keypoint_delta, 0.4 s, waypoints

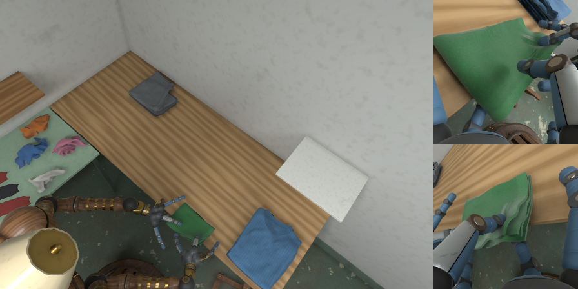R -14 1678 344, 14 52 84, -10 85 -51, 7, tips 0 -13 181, 115 0 177, 0 14 181, -115 0 177. L -134 1696 440, 86 47 -21, 40 -86 -31, 58, tips 0 40 179, 146 0 157, 0 -38 179, -146 0 157. Base. Camera 2520, 5 87 49, 100 -6 0

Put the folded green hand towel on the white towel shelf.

R500500500499506496501494504t500510495i501500500m500486492r499500500 L498498501494514505507486495t500492500i501500500m500509500r499500500 B500500500
